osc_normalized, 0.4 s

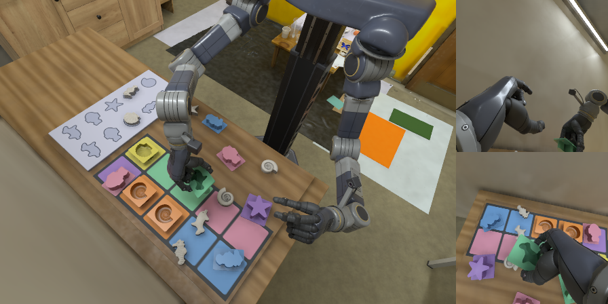R 598 26 150, -39 45 -80, 85 -15 -50, 34, tips 15 12 124, 15 79 125, 6 45 63, -10 42 56, -22 42 51. L 567 245 247, 38 -92 0, -66 -27 -70, 45, tips 15 -6 124, 15 -88 125, 6 -43 74, -10 -40 66, -21 -40 59. Base. Camera 812 249 783, -45 -30 -84, -63 78 6

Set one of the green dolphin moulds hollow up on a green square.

[-0.002, -0.125, -0.184, -0.285, -0.329, 0.185, 0.60, 0.000, 0.000, 0.000, 0.000, 0.000, 0.000, 0.000, 0.000, 0.000, 0.000, 0.000, 0.000, 0.000, 0.000, 0.000, 0.000, 0.000, 0.000, 0.000, 0.000, 0.000, 0.05, 0.000, 0.000, 0.000, 0.000, 0.000, 0.000, 0.000, 0.000, 0.000, 0.000, 0.000, 0.000, 0.000, 0.000, 0.000, 0.000, 0.000, 0.000]
